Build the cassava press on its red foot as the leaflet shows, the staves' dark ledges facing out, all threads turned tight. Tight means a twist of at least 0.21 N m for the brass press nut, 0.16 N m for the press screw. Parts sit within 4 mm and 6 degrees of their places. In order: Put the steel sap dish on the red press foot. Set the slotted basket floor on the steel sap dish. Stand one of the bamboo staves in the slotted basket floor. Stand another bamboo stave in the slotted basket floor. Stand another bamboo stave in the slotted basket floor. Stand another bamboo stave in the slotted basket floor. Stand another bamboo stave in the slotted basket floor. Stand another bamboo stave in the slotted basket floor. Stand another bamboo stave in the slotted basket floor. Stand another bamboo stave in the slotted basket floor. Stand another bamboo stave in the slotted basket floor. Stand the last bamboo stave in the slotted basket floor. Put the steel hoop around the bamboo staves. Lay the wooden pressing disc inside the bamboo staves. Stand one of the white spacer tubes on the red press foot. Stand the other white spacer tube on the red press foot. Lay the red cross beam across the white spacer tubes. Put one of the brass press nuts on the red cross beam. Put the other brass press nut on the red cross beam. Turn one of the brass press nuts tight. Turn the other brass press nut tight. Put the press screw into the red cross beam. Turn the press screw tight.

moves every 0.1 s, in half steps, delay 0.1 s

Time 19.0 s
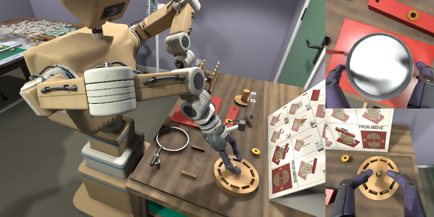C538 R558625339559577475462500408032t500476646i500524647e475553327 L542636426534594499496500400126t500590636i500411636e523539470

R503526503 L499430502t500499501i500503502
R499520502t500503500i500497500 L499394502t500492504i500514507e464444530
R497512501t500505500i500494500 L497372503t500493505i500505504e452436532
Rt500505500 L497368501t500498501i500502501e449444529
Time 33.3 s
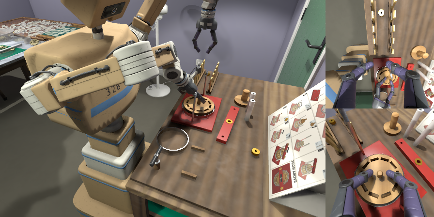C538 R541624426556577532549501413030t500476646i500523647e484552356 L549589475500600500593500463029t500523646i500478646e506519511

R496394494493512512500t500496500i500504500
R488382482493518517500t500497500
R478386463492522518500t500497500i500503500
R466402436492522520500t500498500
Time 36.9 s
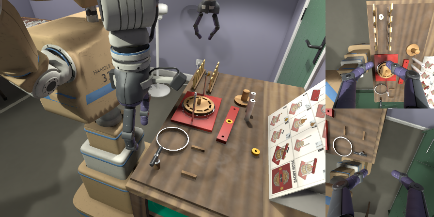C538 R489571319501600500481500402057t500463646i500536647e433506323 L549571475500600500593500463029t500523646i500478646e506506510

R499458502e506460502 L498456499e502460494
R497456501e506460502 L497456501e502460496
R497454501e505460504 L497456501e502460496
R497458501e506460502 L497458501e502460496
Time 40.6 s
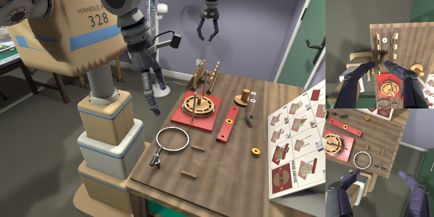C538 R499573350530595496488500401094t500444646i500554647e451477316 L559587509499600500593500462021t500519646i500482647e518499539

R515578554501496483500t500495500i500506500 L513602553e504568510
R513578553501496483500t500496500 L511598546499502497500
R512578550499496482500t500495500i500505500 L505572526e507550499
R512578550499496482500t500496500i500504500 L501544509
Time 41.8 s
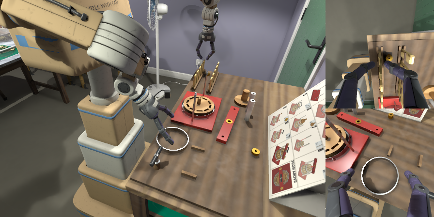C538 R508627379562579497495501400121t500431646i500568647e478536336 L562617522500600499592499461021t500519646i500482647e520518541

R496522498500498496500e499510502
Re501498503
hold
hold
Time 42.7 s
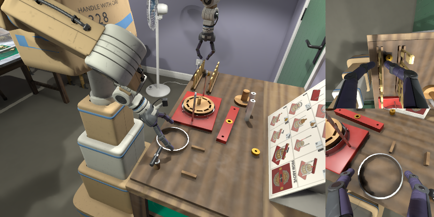C538 R508633379564577498496500400121t500431646i500568647e477539336 L562617522500600499592500462021t500519646i500482647e520518541

hold
L498510499500498500500
L499524502502496501500
L499524502
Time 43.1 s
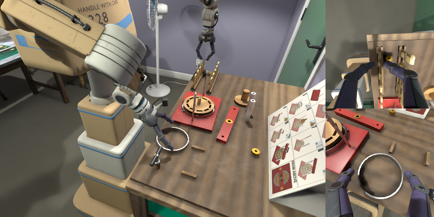C538 R508633379564577498496500400121t500431646i500568647e477539336 L562619522500600500593500463021t500519646i500482647e520518541

L496516498t500494500i500505500
L496506498
Lt500494500i500505500
Lt500494500i500505500
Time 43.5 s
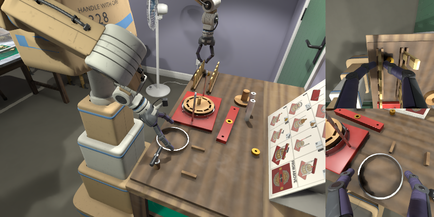C538 R508633379564577498496500400121t500431646i500568647e477539336 L562622522500600500593500463012t500514646i500485647e521520539

Lt500494500i500505500
Lt500494500i500505500
Lt500496498i500505498
Lt500490494i500516492
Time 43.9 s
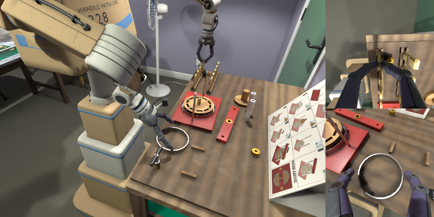C538 R508633379564577498496500400121t500431646i500568647e477539336 L562622522500600500593500463005t500509647i500488648e521520539

Lt500484491i500526486
Lt500481490i500528484
Rt500497500i500503500 L496494498
L496478498
Rt500495500i500505500 L499454497500494500500
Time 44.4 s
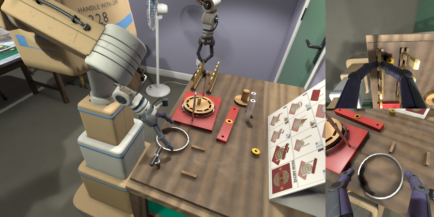C538 R508633379564577498496500400122t500430646i500569647e477539336 L562622522500600500593500463002t500508646i500490646e521520539

Rt500497500 L498418495500468500500
L495388487500440500500
L493378469500422500500e495456502
L492384445499412502500e511444479
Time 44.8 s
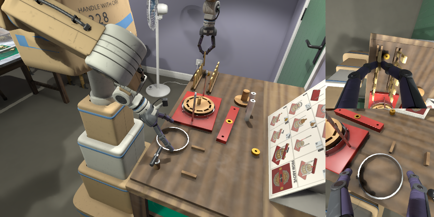C538 R508633379564577498496500400126t500425646i500574647e477539336 L563606521501600500599499486002t500508645i500490646e518514543

L491402416499408502500e525436456
L488426393501410503500e531434439
L486452377501414503500e540450424
L486472371499422502500e539460415
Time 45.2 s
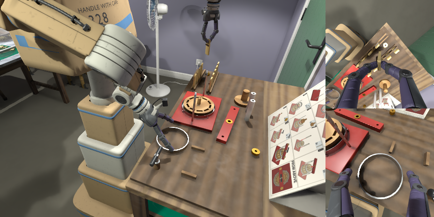C538 R508633379564577497496500400126t500425646i500574647e477540336 L561585504501600500587499550002t500508645i500490646e521501537

L484482370497426501500e538472408
L483484368497428501500e533478403
L483484368497428501500e529480393
L485484368497428501500e522488388
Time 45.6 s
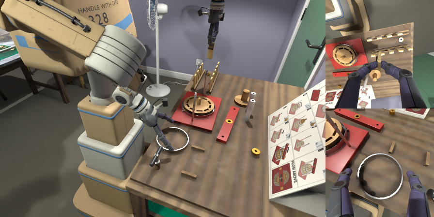C538 R508633379564577498496500400126t500425646i500574647e477540336 L559581476501600500545499589002t500508645i500490646e529494518

L484486370497430501500e512492386
L485490368498426499500e505498379
L485502373498422499500e499512381
L486522377498414499500e493526380
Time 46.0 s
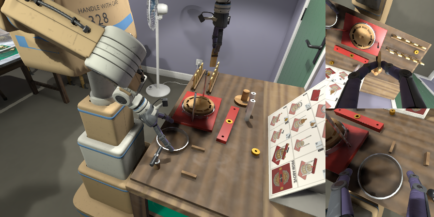C538 R508633379564577498496500400126t500425646i500574647e477540336 L557579447500600500492500600002t500508645i500490646e532492492

L489554396498408499500e493554396
L490584418498404499500e495580413
L494608452497410497500e498592443
R499496502 L498616480497422497500
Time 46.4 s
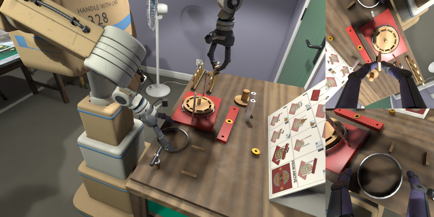C538 R508633379564577498496500400126t500425646i500574647e477540336 L554590424499600501431499572002t500508645i500490646e530502469

L499590497499448497500
L498556504499476497500
L498524504499492497500
L498506504
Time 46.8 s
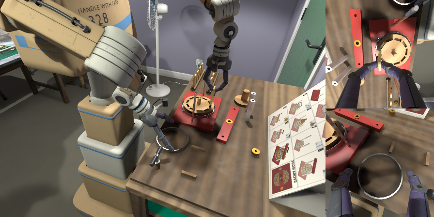C538 R508633379564577498496500400126t500425646i500574647e477540336 L554610421500600500408500539002t500508645i500490646e530517464

hold
hold
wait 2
R498496504 L498498506
hold
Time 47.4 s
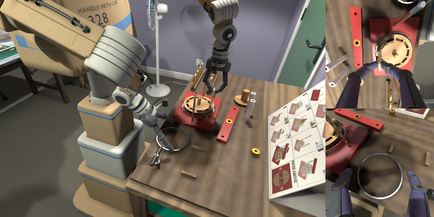C538 R508633379564577498496500400126t500425646i500574647e477540336 L554611421501600500408501538002t500508645i500490646e530518464

hold
hold
L495498502499500497500
L490498503498502495500
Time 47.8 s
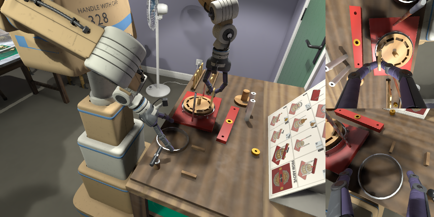C538 R508633379564577498496500400126t500425646i500574647e477540336 L554611421501600500408501538002t500508645i500490646e530518465

L490498504499502493500
L494502504
L497506501500500500500
R499498502 L497508501
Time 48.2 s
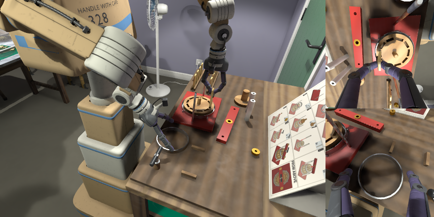C538 R508633379564577498496500400126t500425646i500574647e477540336 L553612421505600499408505539002t500508645i500490646e531518467

L497508501
L497508501
L497506503
L497506503
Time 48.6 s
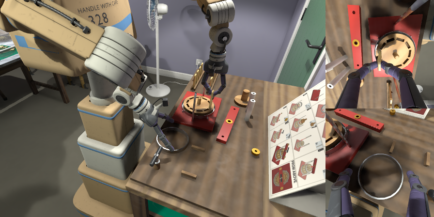C538 R508633379564577498496500400126t500425646i500574647e477540336 L553614421504600499408504539002t500508645i500490646e531520466

L497508501
L497508501
L497506501
hold
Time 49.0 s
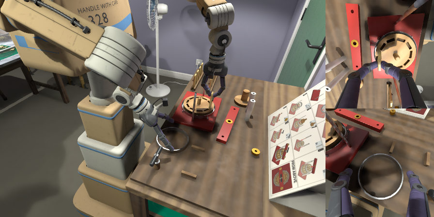C538 R508633379564577498496500400126t500425646i500574647e477540336 L553616421504600499408504539002t500508645i500490646e531522466

L497496503
hold
hold
hold
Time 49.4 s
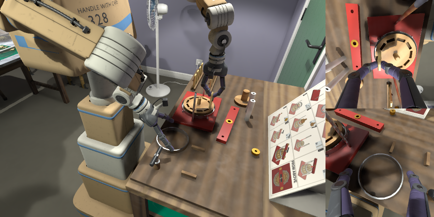C538 R508633379564577498496500400126t500425646i500574647e477540336 L553616421504600499408504539002t500508645i500490646e531522466

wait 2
Lt500489495i500517492
Lt500498499i500503499
Lt500502500i500498500
Lt500504500i500497500
Lt500508500i500494500
Lt500509500i500493500
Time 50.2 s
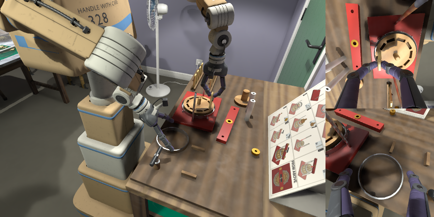C538 R508633379564577498496500400126t500425646i500574647e477540336 L553616421504600499408504539007t500511646i500487646e531521466

Lt500506500i500496500
Lt500502500
R497490501499500502500 L497490501
R497470503500502506500 L497476501
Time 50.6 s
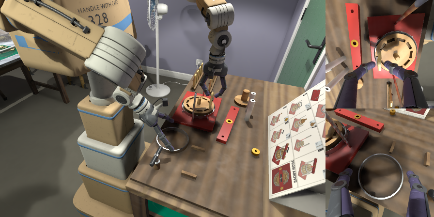C538 R508633379564577498496500400126t500425646i500574647e477540336 L553616421504600499408504539020t500519646i500482646e531522466

R497446501502502512500 L499454508
R498420495502504516500e499476480 L503428523
R497402486500506522500e520432498 L509416541
R492396466500506526500e521374491 L519434575501500503500
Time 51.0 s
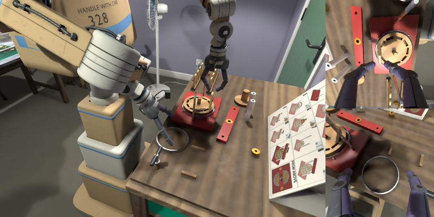C538 R508623379558582498495502400126t500425646i500574647e475539332 L554607423505600499408505539020t500518646i500482646e532515470

R485400448500508530500e500348470 L528460605
R475412429500508532500e465366442 L533482615
R470426416502506531500 L534498618501500503500
R464448403502506531500 L532508617
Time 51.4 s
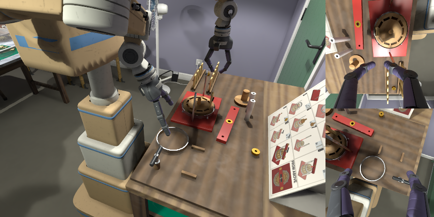C538 R505602368540592496489501401126t500425646i500574647e474511325 L560597443504600499408504539019t500518646i500482646e536508489

R464462394503506529500 L532508617501498503500
R462470392504506528500 L534510618e492502568
R462472392505506526500 L535510620e488498560
R464474394505506526500 L534508618
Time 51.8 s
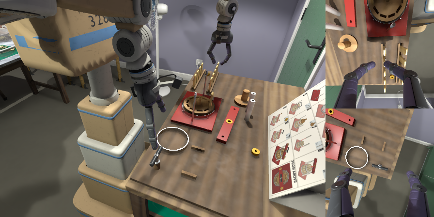C538 R497593345520598497485500401126t500425646i500574647e456503307 L568600470502600499408502538019t500518646i500482646e535509508

R465476397503506525500 L534510618502500501500
R471480419503504519500e467486486 L534516618
R480486444503502514500e484484496 L535524616
R489492474e499490502 L531540604502500501500
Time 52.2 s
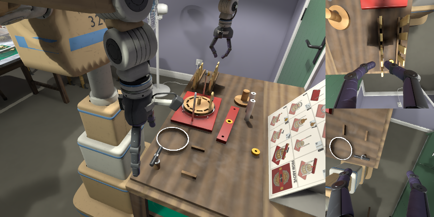C538 R490589326504600500481501402126t500425646i500574647e443500300 L575602492501600499408501538019t500518646i500482646e532511520

Re507494505 L524556588
L513554553
L502540516
L496520498
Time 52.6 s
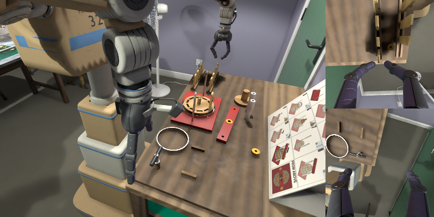C538 R488588321500600501481501402126t500425646i500574647e443499300 L582614514499600500408500538019t500518646i500482646e532519520

hold
hold
hold
hold
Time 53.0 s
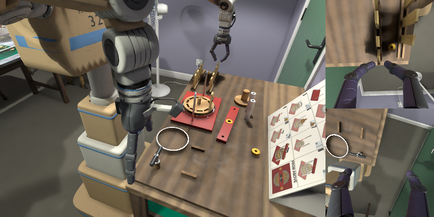C538 R488588321500600501481501402126t500425646i500574647e443499300 L582617514500600500408500538019t500518646i500482646e532520519

hold
R496498498
R496500498 L495496496
hold
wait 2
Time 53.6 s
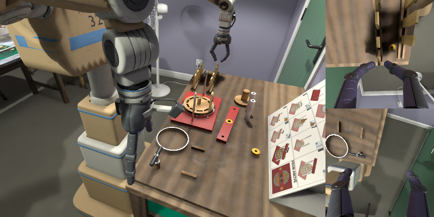C538 R488588320500600501481501402126t500425646i500574647e443499300 L582617514500600500408500538019t500518646i500482646e532520519

L498510499499498502500
L498524499
R498498499 L496524498500498500500
L496516498t500496500i500505500
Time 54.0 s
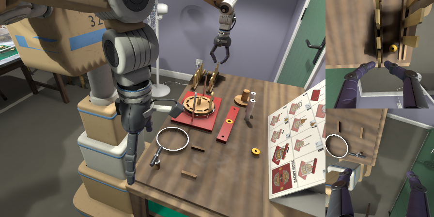C538 R488588320500600501481501402126t500425646i500574647e443499300 L582621514499600500407499537019t500518646i500482646e533523517

L496506500
Lt500496500
Lt500496500i500505500
Lt500496500i500505500
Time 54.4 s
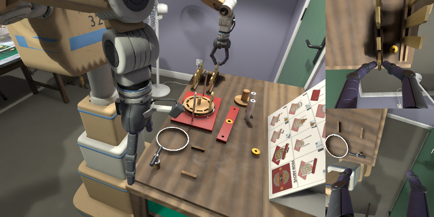C538 R488588320500600501481501402126t500425646i500574647e443499300 L582623514499600500407499537011t500514646i500487646e533525516

Lt500496500
Lt500496500i500505500
Lt500494498i500510496
Lt500488494i500520490
Lt500482490i500528483
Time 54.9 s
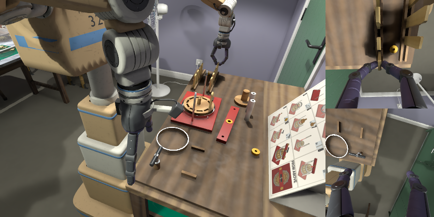C538 R488588320500600501481501402126t500425646i500574647e443499300 L582622514499600500407500537004t500511646i500490647e533525516

L496494500i500527484
L496480500t500482490i500527484
L496456498500506500500t500482491
L496418498500534500500e497458512
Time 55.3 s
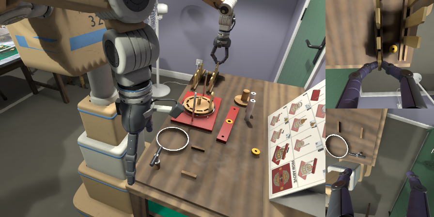C538 R488588320500600501481501402126t500425646i500574647e443499300 L582620514499600500407500537002t500509645i500491646e533524517

L496384500500562500500
L493370495500578500500
L488374482499584502500
L478398448501586503500
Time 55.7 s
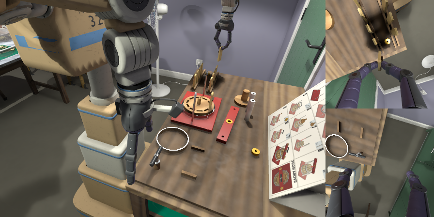C538 R488588321500600501481501402126t500425646i500574647e443499300 L582596513501600499435501576002t500509645i500491646e531510522

L467424413502588501500
L458450392501586503500
L455466382501582503500
L454472375499580502500e509468441
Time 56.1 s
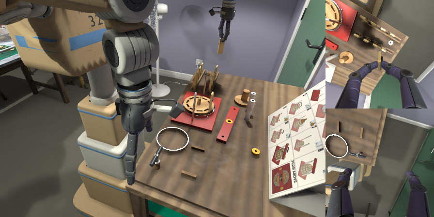C538 R488588320500600501481501402126t500425646i500574647e443499300 L575581493500600500495500600002t500509645i500491646e529498520

L454474380499578502500e508470434
L455474382499576502500e504470426
L453474377497578501500
L455474382497576501500
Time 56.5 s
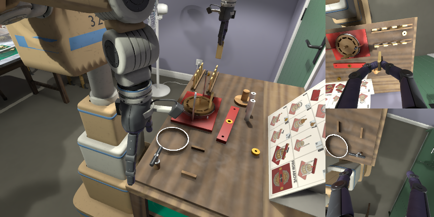C538 R488588320500600501481501402126t500425646i500574647e443499300 L566576467500600501551499586002t500509645i500491646e530490506

L454474380499580502500
L455474382499578502500
L456474380497578501500
L457476383497578501500
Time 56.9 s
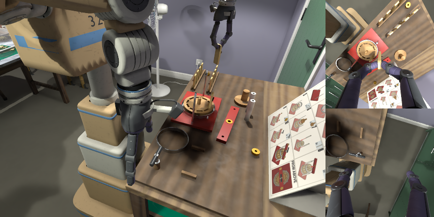C538 R488588320500600501481501402126t500425646i500574647e443499300 L557571440499600501591500541002t500509645i500491646e529486487

L458486387498582499500
L467526413498586499500
L477570445497590501500
L489602474497586501500
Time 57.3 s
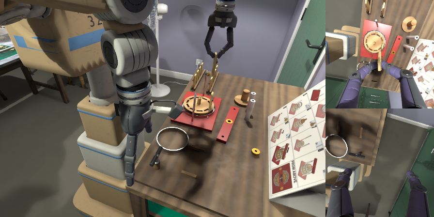C538 R488589320500600501481501402126t500425646i500574647e443499300 L549573417499600501597501477002t500509645i500491646e522485465

L497620497498580499500e520580478
R498496504 L500628504498578499500e525600487
L500620506498570499500e521600491
L497590507498548499500e511580494
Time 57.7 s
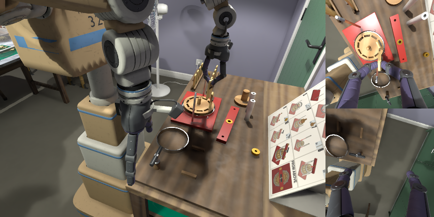C538 R488588320500600501481501402126t500425646i500574647e443499300 L548600414498600501566502425002t500509645i500491646e525502459

L497558507498524499500e502552494
L500524506
L500506506499502497500
hold
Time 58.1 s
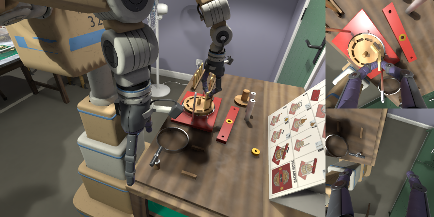C538 R488588320500600501481501402126t500425646i500574647e442499300 L548611414499600501552501415002t500509645i500491646e526513457

hold
hold
hold
L500498506
L501498509
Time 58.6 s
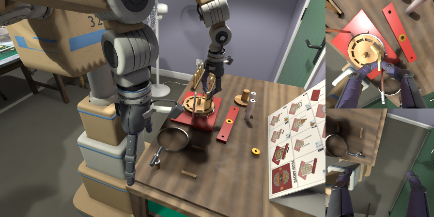C538 R488588320500600501481501402126t500425646i500574647e443499300 L548611415499600501552501414002t500509645i500491646e527513458

hold
hold
hold
hold
L496498505499498497500
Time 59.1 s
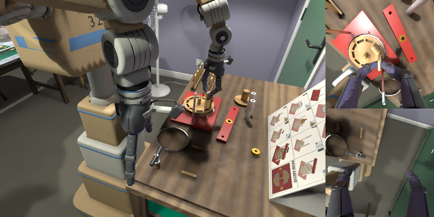C538 R488588320500600501481501402126t500425646i500574647e443499300 L549611415499600501552501414002t500509645i500491646e527513458

L496500505
L497504503499498497500
L497508503
L497508503
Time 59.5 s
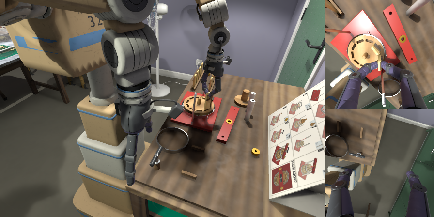C538 R488588320500600501481501402126t500425646i500574647e443499300 L548612415501600500553500415002t500509645i500491646e527513459

L498508504
L498508504
L498508504
L498508504e500520496
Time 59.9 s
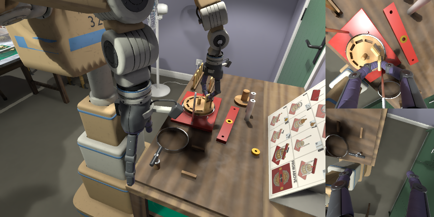C538 R488588320500600501481501402126t500425646i500574647e443499300 L548614415501600500553500415002t500509645i500491646e527515459

L497506503e499520497
L498506504
L498506504
hold
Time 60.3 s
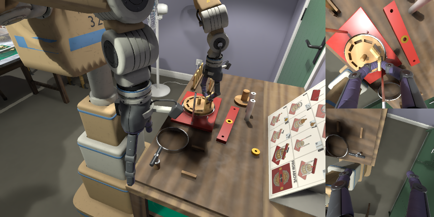C538 R488588320500600501481501402126t500425646i500574647e443499300 L548616415501600500553499415002t500509645i500491646e527518459

L497496503
hold
L498498504
hold
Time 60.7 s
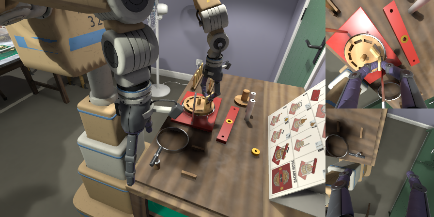C538 R488588320500600501481501402126t500425646i500574647e443499300 L548616415501600500553500415002t500509645i500491646e527518458

hold
hold
Lt500490496i500516493
Lt500499500i500502500
Lt500502500i500498500
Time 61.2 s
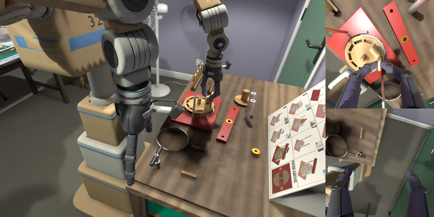C538 R488588320500600501481501402126t500425646i500574647e443499300 L548616415501600500553500415002t500510646i500491646e527518459

L496498505t500504500i500496500
Lt500506499i500493499
Lt500507500i500493500
Lt500504500i500495500
